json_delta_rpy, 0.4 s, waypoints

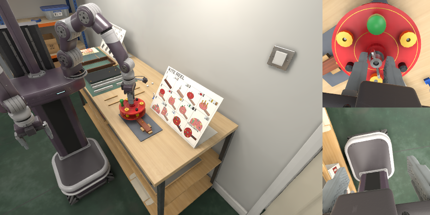R 334 -104 99, 0 0 -100, 0 -100 0, 94. L 345 396 124, 0 0 -100, -75 66 0, 28. Base. Camera 1119 36 755, -62 46 -64, 60 80 0

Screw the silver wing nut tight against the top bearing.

{"right": {"position": {"x": -0.1, "y": 0.0, "z": 0.0}}, "left": {"position": {"x": -0.6, "y": -0.3, "z": -0.3}, "rotation": {"roll": -0.1, "pitch": 0.1, "yaw": 2.0}, "grip": 0.59}}
